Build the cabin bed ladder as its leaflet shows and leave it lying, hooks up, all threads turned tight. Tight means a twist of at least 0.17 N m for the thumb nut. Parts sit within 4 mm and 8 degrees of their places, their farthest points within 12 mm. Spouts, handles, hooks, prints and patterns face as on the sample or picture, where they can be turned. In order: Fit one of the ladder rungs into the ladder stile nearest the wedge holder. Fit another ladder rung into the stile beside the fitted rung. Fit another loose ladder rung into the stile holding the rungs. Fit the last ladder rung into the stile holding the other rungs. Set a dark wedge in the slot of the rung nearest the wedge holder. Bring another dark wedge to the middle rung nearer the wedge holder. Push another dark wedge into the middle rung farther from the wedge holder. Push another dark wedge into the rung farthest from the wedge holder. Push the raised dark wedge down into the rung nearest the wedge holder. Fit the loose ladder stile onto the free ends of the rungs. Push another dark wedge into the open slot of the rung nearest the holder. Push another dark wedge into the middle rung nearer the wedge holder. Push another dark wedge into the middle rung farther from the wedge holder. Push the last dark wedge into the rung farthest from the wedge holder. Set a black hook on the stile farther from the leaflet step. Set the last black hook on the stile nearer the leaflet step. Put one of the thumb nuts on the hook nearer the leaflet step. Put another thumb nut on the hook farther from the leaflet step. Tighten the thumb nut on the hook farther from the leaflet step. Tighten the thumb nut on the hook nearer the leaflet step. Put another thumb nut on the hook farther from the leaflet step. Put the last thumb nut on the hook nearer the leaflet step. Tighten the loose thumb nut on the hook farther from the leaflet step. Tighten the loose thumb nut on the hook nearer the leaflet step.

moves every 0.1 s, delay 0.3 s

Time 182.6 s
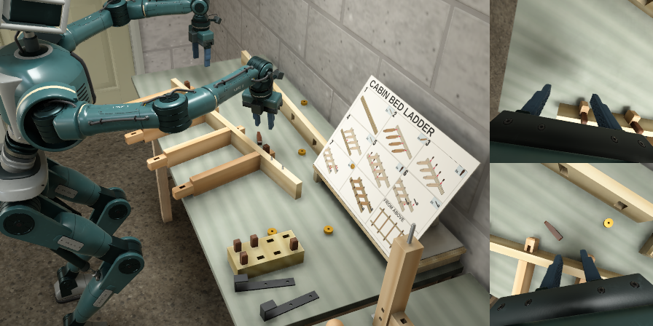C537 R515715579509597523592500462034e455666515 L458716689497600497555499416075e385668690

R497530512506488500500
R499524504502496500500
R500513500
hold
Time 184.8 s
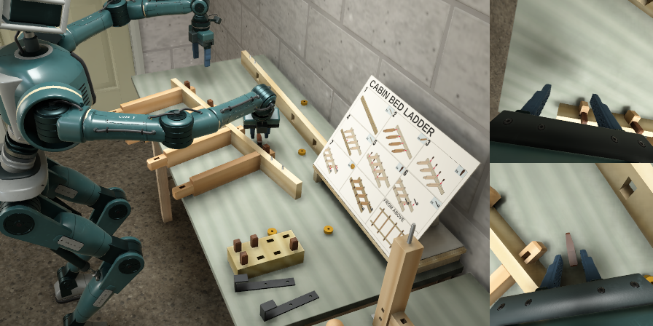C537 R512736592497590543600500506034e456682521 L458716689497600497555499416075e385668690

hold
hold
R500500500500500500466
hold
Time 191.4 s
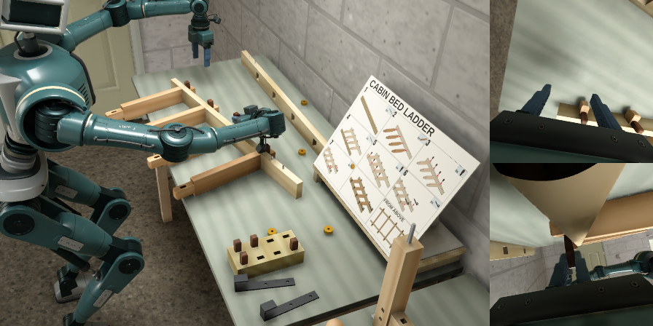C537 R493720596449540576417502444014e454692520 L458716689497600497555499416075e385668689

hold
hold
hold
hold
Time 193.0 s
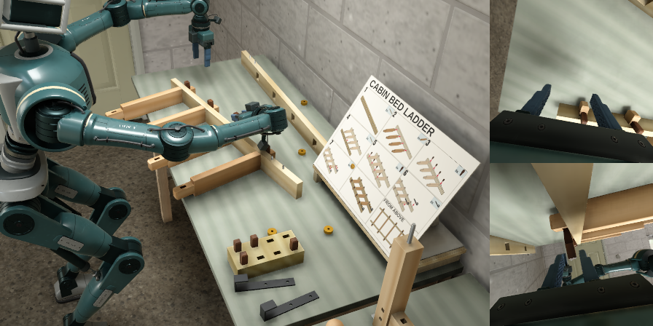C537 R494715594450542576417503444030e455690519 L458716689497600497555499416075e385668689

R498499502480500486500e502474500
R499499502480500486500
R499499502480500486500
R498499501479500487500
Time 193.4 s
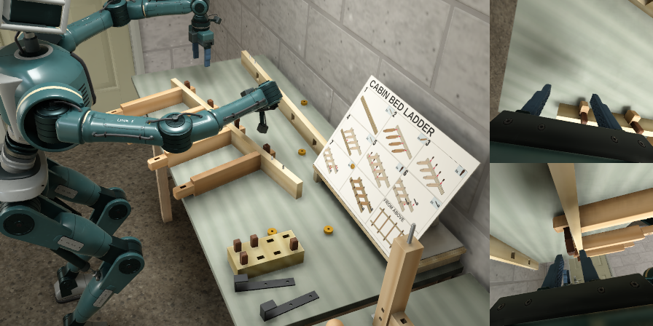C537 R494713594460569560417502444030e456681516 L458716689497600497555499416075e385668689

R499497501479501487500
R499496501480501487500
R499496501480500487500e496476522
R499497501481500487500
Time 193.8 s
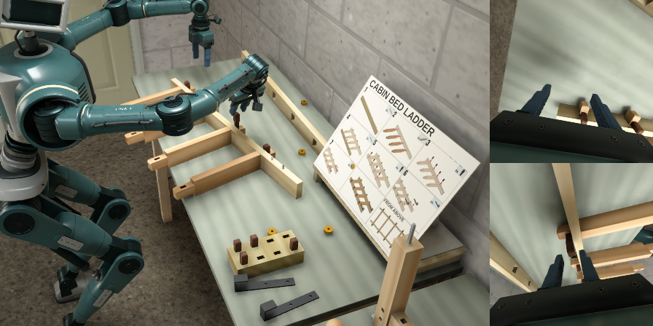C537 R493713595477591535417501444030e456671519 L458717689497600497555499416075e385668690

R500499501485500490500
R500502500491500494500
R500503499496500497500
hold
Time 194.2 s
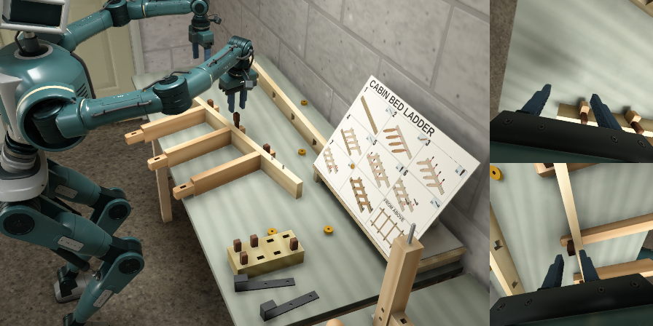C537 R493711596497600507417501444030e454661528 L458717689497600497555499416075e385668690

hold
hold
hold
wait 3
R499503501499500501500
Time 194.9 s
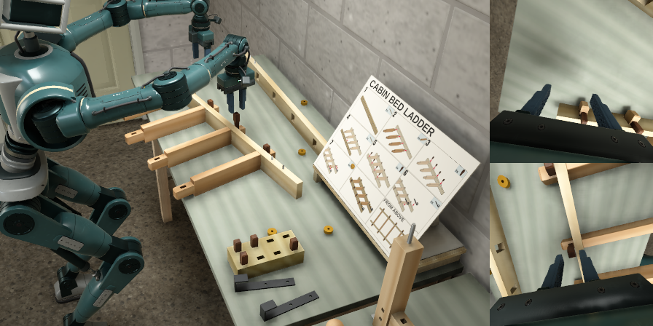C537 R493712595500600501417501444030e454659531 L458716689497600497555499416075e385668690

R499505502499500501470
R499504502
hold
hold
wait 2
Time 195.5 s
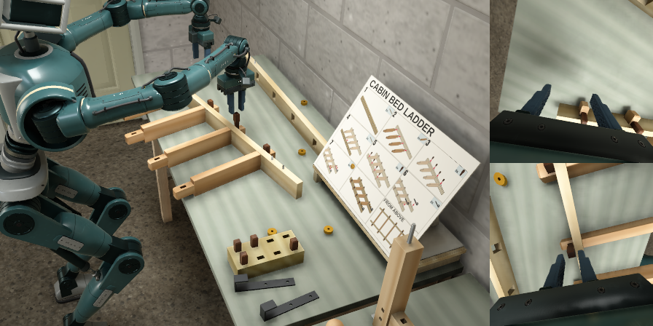C537 R493713596500600500417500444021e454660532 L458717689497600497555499416075e385668690

hold
hold
R500505500
R500511500
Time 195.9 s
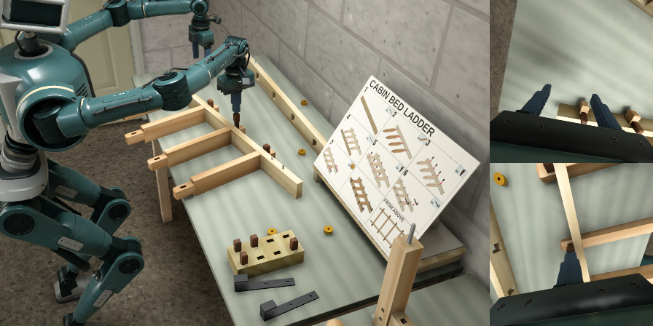C537 R492713596500600500417500444000e454660532 L458716689497600497555499416075e385668690

R500514500
R500517499
R500522499
R500527499
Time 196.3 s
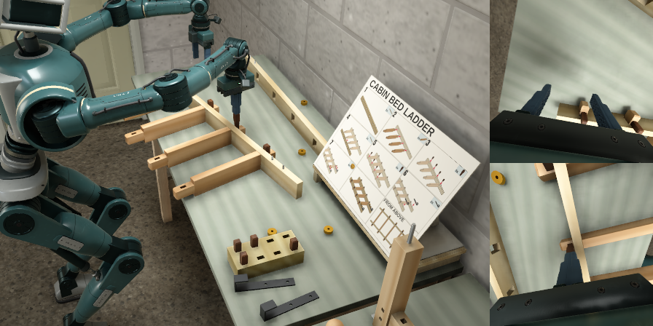C537 R493715596500600501417500444000e454661532 L458716689497600497555499416075e385668690

R500532499
R500534498
R500534498
R500534498
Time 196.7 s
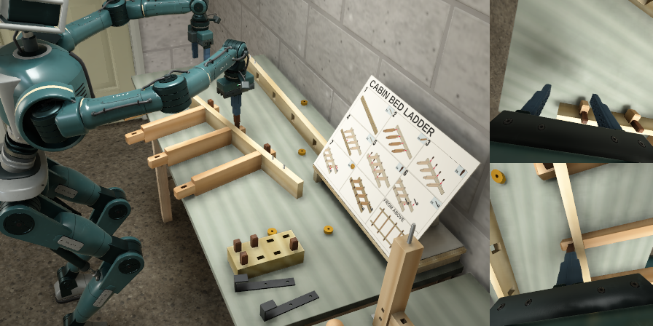C537 R493717597501600502417502444000e454662531 L458716689498600497555499416075e385668690

R500534499
R500533499
R500529498
hold
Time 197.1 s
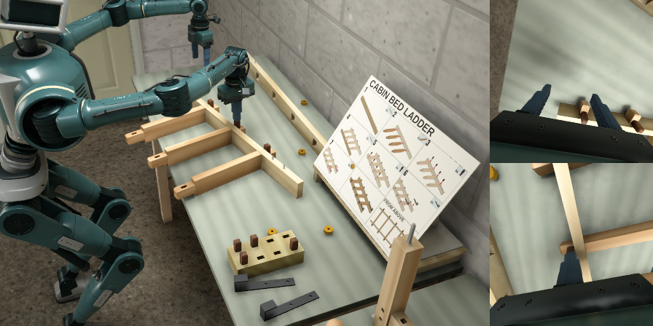C537 R493722597501600501417501444000e455665532 L458716689498600497555499416075e385668690

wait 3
R500522498
R500514498499500502531e500500500
R500502498e500495501
R500490498
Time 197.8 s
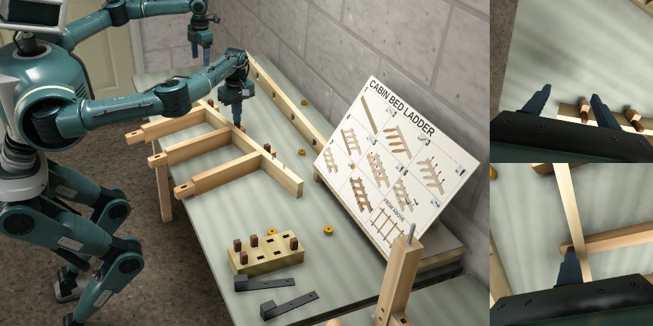C537 R493723597501600501417502444000e455666532 L457716689498600497555499416075e385668690

R500483499
R500483500
R500492500
hold
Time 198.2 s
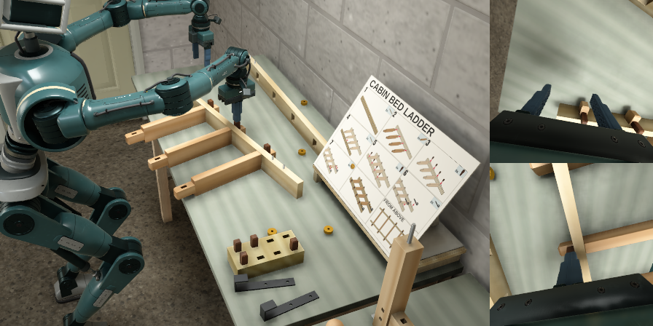C537 R493722596499600500417499444000e454664532 L458717689497600497555499416075e385668690

R500500500
hold
hold
hold
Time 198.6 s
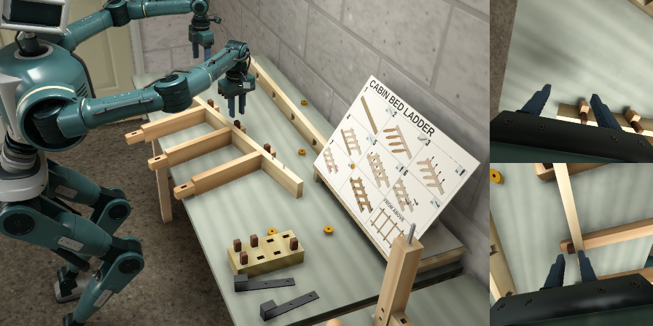C537 R493717596499600501417500444030e454662532 L458716689497600497555499416075e385668689

B496500500
B485500500
R499500500 B475500500
B473500500
B483500501
